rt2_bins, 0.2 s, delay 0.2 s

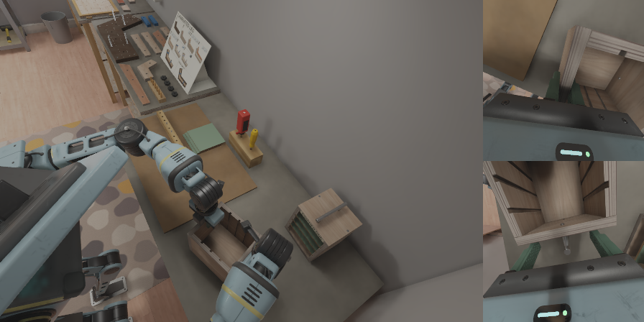R 636 -220 149, -8 17 -98, 90 44 0, 96. L 554 -44 124, 1 2 -100, 45 -89 -1, 15. Base. Camera 445 -376 944, 32 52 -79, 91 -39 11

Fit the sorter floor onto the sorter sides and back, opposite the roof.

0 130 121 128 122 126 126 33 129 131 128 129 129 127 254 128 128 128
